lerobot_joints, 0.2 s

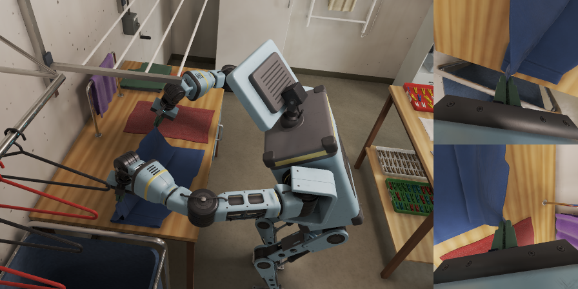R joints 124 30 -86 80 73 -80 -39, 679 -177 973, 42 1 -91, 91 -1 42, 2. L joints 119 22 -83 52 77 -82 -60, 725 225 923, 26 1 -97, -97 0 -26, 3. Torso joints 371. Base. Camera 321 992 1994, 5 -73 -69, -99 -12 6
{"right_j1.pos": 123.5, "right_j2.pos": 30.0, "right_j3.pos": -85.7, "right_j4.pos": 79.8, "right_j5.pos": 73.4, "right_j6.pos": -80.3, "right_j7.pos": -39.0, "right_grip.pos": 2, "left_j1.pos": 118.9, "left_j2.pos": 21.8, "left_j3.pos": -83.0, "left_j4.pos": 51.7, "left_j5.pos": 77.3, "left_j6.pos": -82.1, "left_j7.pos": -59.8, "left_grip.pos": 3, "t1.pos": 371.1, "forward.pos": 0.0, "left.pos": 0.0, "turn_left.pos": 0.0}

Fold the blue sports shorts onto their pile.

{"right_j1.pos": 123.5, "right_j2.pos": 30.1, "right_j3.pos": -85.7, "right_j4.pos": 79.9, "right_j5.pos": 73.3, "right_j6.pos": -80.3, "right_j7.pos": -38.9, "right_grip.pos": 1, "left_j1.pos": 118.9, "left_j2.pos": 21.8, "left_j3.pos": -83.0, "left_j4.pos": 51.8, "left_j5.pos": 77.2, "left_j6.pos": -82.1, "left_j7.pos": -59.7, "left_grip.pos": 0, "t1.pos": 371.1, "forward.pos": 0.0, "left.pos": 0.0, "turn_left.pos": 0.0}
